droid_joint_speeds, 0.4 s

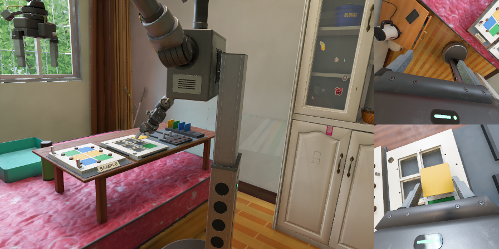R joints 48 44 -102 111 -14 -80 -49, 462 -291 862, 62 -25 -75, -40 -92 -3, 77. L joints -16 133 16 105 -72 38 123, 420 507 1311, 0 0 -100, 0 -100 0, 110. Torso joints 886. Base. Camera -243 1154 1337, 27 -93 -24, -96 -29 5

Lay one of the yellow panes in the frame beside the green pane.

[0.13, -0.09, -0.27, -0.10, 0.11, 0.05, 0.06, 0.34, 0.01, 0.00, 0.00, 0.00, 0.00, 0.00, 0.00, 0.00, 0.000, 0.000, 0.000, 0.000]
